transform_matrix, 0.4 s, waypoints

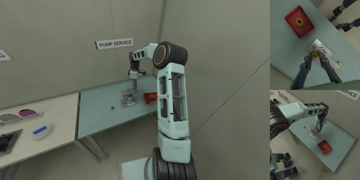R 618 5 169, 0 0 -100, -93 37 0, 26. Base. Camera 3 119 690, 74 -14 -66, -19 -98 0
matrix: -0.367 -0.930 -0.003 0.618 -0.930 0.367 -0.001 0.005 0.001 0.002 -1.000 0.169; gripper: 0.026
base: 0.000 0.000 0.000

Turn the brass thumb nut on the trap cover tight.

matrix: -0.955 -0.298 -0.005 0.617 -0.297 0.955 -0.006 0.005 0.007 -0.004 -1.000 0.170; gripper: 0.012
